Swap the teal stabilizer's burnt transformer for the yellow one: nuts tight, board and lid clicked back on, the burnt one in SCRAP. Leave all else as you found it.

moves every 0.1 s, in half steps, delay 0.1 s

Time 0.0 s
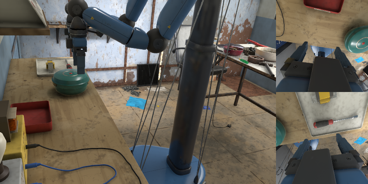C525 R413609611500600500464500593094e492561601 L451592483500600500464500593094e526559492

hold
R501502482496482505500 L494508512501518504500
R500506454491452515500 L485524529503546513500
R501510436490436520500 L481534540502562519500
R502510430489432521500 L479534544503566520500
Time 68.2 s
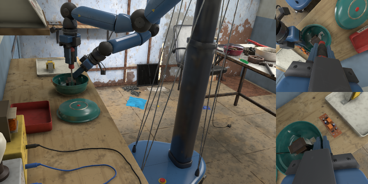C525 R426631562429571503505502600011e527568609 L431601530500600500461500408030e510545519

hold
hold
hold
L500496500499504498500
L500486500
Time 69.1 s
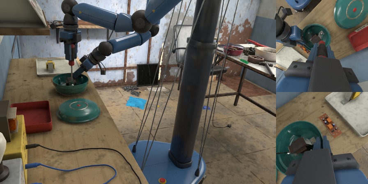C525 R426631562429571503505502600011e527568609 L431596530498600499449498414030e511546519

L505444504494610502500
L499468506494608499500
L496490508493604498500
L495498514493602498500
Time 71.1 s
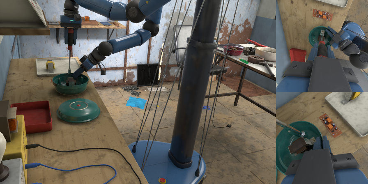C525 R426631562429571503505502600011e527568609 L425585552495600498593506537030e504537531

hold
hold
hold
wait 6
L506516501498534504500
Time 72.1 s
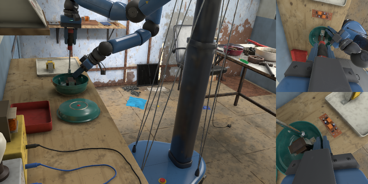C525 R426631562429571503505502600011e527568609 L425585552495600498593506535030e504537531

L510536500496570505500
L512544499494580505500
L510540500492580506500
L511540501492580506500
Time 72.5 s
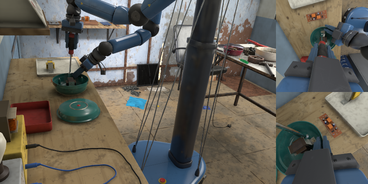C525 R426631562429571503505502600011e527568609 L426591552491600498599509494030e508541530

L508538501491574505500
L506528501492546503500
L503518500
L501508502
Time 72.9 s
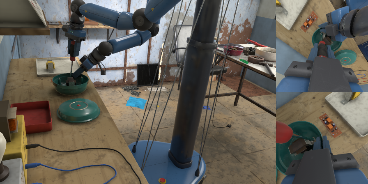C525 R426631562429571503505502600011e527568609 L428599552486599498584510446030e512545529

L501502502
L503500500503492500500
L506500501503484500500
L504500502504474502500
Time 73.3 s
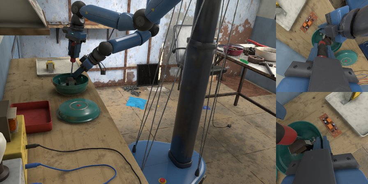C525 R426631562429571503505502600011e527568609 L428601552486599498585511448030e513546529

L500502500506466501500
L499502498507452499500
L497502500508438501500
L497502500510434503500
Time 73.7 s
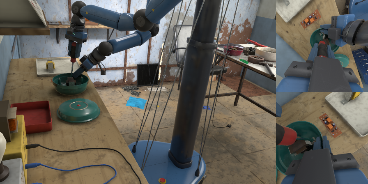C525 R426631562429571503505502600011e527568609 L429601552486599498595513473030e513546529

L497502500510434503500
L494502499510432503500
L493502498510432503500
L493502498510434503500
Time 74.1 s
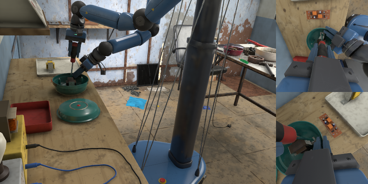C525 R426631562429570503505502600011e527568609 L428601552487599498596513525030e512545529

L496502498508434504500
L497502500509432505500
L496502498509432505500
L496502498508432504500
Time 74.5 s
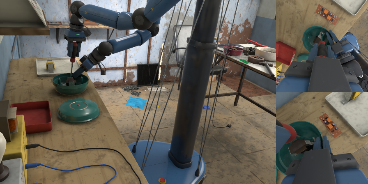C525 R426631562429571503505502600011e527568609 L428601552487599498571510570030e512545529

L496502498508432504500
L497502500508434504500
L497502500508442504500
L494502499503482500500
